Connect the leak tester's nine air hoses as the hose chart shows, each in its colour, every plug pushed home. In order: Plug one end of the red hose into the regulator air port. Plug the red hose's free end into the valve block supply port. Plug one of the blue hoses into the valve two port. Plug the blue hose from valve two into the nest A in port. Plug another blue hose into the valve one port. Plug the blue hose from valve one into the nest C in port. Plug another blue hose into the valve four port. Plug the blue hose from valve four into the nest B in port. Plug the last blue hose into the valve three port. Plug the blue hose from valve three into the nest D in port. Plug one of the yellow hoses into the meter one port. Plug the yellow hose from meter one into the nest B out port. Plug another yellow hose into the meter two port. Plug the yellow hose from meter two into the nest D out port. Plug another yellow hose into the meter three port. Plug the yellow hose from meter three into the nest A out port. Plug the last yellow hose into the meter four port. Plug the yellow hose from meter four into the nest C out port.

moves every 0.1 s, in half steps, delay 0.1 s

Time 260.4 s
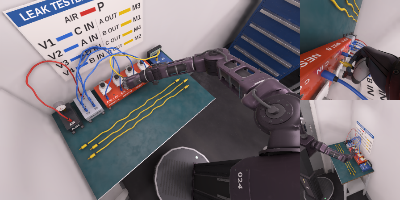C564 R470660358429550550442500419001t514528590i516546592m505536555r492534549l483531547e568600343

hold
hold
hold
hold
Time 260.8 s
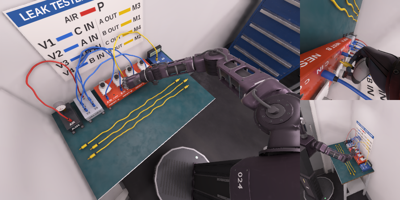C564 R470660358429550550442500419001t514528590i516546592m505536555r492534549l483531547e568600343

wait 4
R501500497501500502500
R502502495505500506500
R503506492510500513500
R503508492512500517500
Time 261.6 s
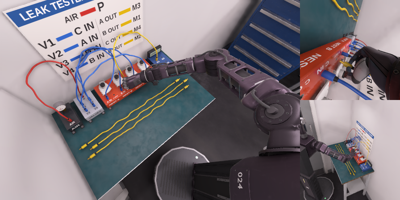C564 R470660358428548551442500419001t514528590i516546592m505536555r492534549l483531547e569602343

R505508496512500517500
R505506496508500512500
R503506497
R499508498
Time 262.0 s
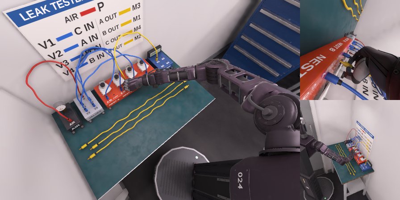C564 R470661357424536554442500419001t514528590i516546592m505536555r492534549l483531547e572610338

R499512498
R499510498
R501506497
hold
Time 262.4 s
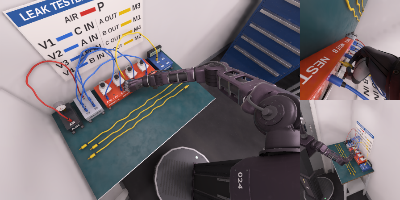C564 R470663357424535554442500419001t514528590i516546592m505536555r492534549l483531547e571611337

hold
hold
R501506497493500494500
R503508497486500489500
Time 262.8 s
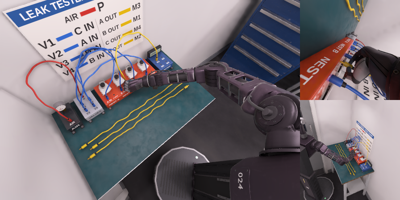C564 R470663357424535554442500419001t514528590i516546592m505536555r492534549l483531547e571612337

R504510498479500488500
R503514501476500491500
R503512501481500498500
R504516498488500503500
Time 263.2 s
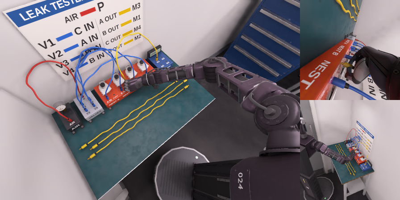C564 R470665357426547549442493419001t513528590i516547592m505536555r492534549l483531547e569607340

R502520499494500511500
R502522499500500513500
R502524499502502508500
hold
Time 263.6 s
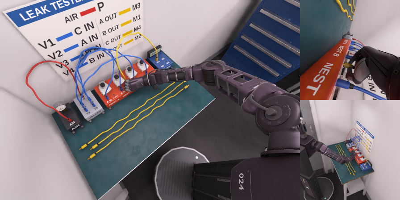C564 R471666357422543546443484419001t511528590i515547593m505536555r492534549l483531547e568612337

R500514500
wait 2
R500510500t504512494i503487492
R502506499501500497500t501500500i500499500
R510504493507500492500t500498500i500502500
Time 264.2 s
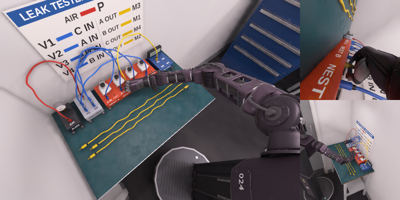C564 R471666357422542547443484420001t511528590i515547593m505536555r492534549l483531547e568612336

R524498485514500487500t500496500i500504500
R541482470513504485500t500492500i499509499m500500502r500500501l500500501
R558466454511510486500t502496501i499508499m500500504r500500503
R568456447505518491500t503499500i499505499m500500505
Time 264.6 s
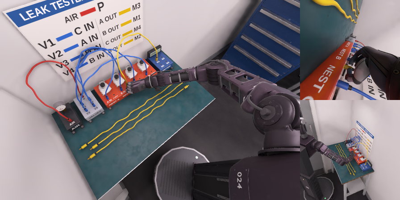C564 R477665353428545552440496420010t511523590i515553593m505536556r492534550l483531547e581609339

R571450452497526497500t503502500i500501499m500500505r500499503l500501501
R572456469493532499500i500499500r500500502e598538444
R569466488494536501500i500499500e582538438
R564476501492538502500r499500502l500501501e566536437
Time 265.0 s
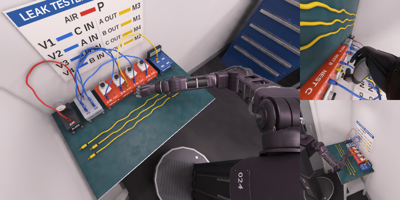C564 R493655345440549564426496433010t514523590i514556592m505536561r492533553l483532548e601616329

R561480507492538502500m500501501e555536433
R556486512491536500500e541536435
R551492514491536500500r500501501l500500501e530536436
R545496517494538501500e518534439
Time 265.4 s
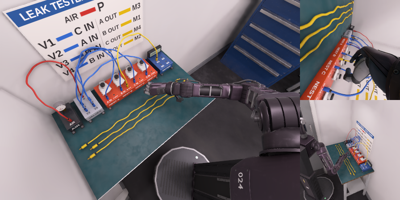C564 R505652347456553573412493452010t514524590i514556592m505537562r491533555l482532549e609621319

R542498520494538501500l500500501e510532440
R540500521491536500500e501532445
R538502520491536500500e495530450
R534504522493538499500
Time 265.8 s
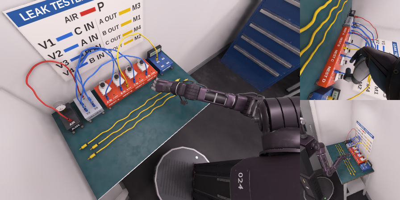C564 R515651352477557579403491478010t514524590i514556592m505537562r492534556l482532550e612627307

R533504524493536499500
R531506525493536499500
R530506526493536499500
R530508528493536499500
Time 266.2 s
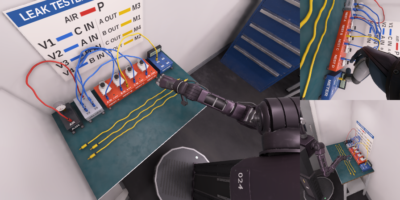C564 R525653358501563578401491508010t514524590i514556592m505537562r492534556l482532550e607634297

R530510528491536500500
R530510526491536500500
R530510528493536499500
R530514528493536499500
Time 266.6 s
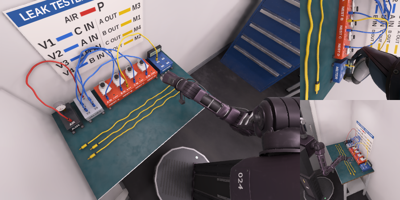C564 R531655363518567572405492531010t514524590i514556592m505537562r492534556l482532550e602637293

R530516528493536499500
R530520528493536499500
R531526525493536499500e469506505
R533536524491536500500e480502514
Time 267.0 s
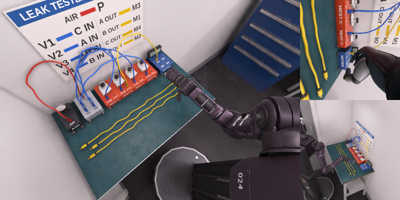C564 R539659370538571559418495558010t514524590i514556592m505537562r492534556l482532550e593641291

R532546523493534499500e478502510
R526546519495528498500
R518538511496520500500
R511522504497512499500
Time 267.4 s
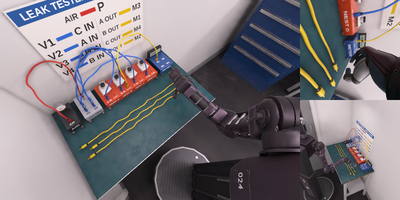C564 R546668374550574545433499575010t514524590i514556592m505537562r492534556l482532550e589641292

R504508500
R500500500500500500500
hold
hold
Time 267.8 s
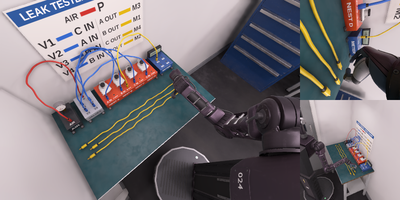C564 R547671375552574543436500577010t514524590i514556592m505537562r492534556l482532550e588641292

hold
hold
hold
R497500497
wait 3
